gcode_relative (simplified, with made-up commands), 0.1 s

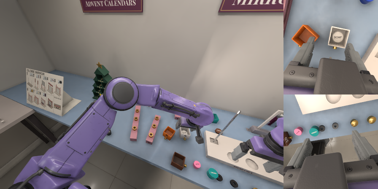R 428 -301 1019, 0 0 -100, 0 -100 0, 94. L 543 -65 950, 31 10 -95, 23 -97 -3, 72. Base. Camera 130 32 1469, 72 30 -62, 38 -93 0

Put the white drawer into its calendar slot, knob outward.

T2 G91 G1 X0.2 Y-2.5 Z0.7 A-0.2 B-0.7 C-0.1 S72.4
